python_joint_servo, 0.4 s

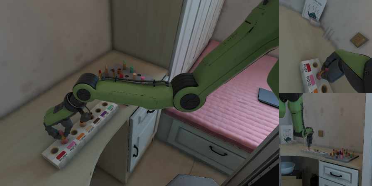R joints 30 -9 64 -57 -13, 644 -49 74, 2 0 -100, 97 26 2, 5, tips 15 36 124, 24 55 125, 6 57 125, -10 43 56. Torso joints 767. Camera 370 276 601, 5 -74 -67, -99 -12 6
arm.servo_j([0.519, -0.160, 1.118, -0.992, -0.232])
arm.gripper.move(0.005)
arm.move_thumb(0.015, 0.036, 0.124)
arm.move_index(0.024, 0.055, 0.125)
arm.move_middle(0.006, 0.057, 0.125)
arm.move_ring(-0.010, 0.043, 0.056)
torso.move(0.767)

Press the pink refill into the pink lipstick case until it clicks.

arm.servo_j([0.511, -0.163, 1.164, -1.046, -0.234])
arm.gripper.move(0.012)
arm.move_thumb(0.015, 0.032, 0.124)
arm.move_index(0.025, 0.060, 0.125)
arm.move_middle(0.006, 0.061, 0.125)
